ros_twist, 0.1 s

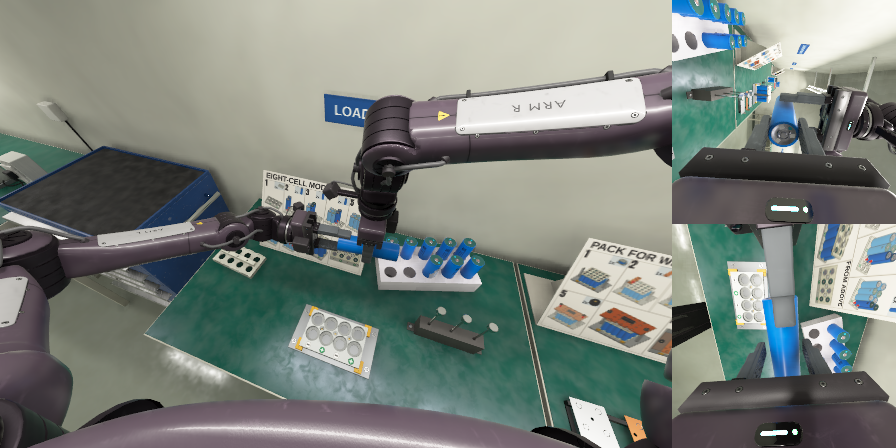R 436 -53 322, 0 0 -100, 98 -17 0, 52. L 450 0 321, -17 -99 -2, 0 -2 100, 39. Base. Camera 136 5 739, 66 3 -75, 5 -100 0

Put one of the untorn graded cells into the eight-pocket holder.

right_twist: {linear: {x: 0.005, y: -0.001, z: 0.141}, angular: {x: 0.00, y: 0.00, z: 0.00}}
right_gripper: {position: 0.052}
left_twist: {linear: {x: 0.002, y: -0.003, z: -0.001}, angular: {x: 0.00, y: 0.00, z: 0.00}}
left_gripper: {position: 0.029}
cmd_vel: {linear: {x: 0.000, y: 0.000}, angular: {z: 0.00}}
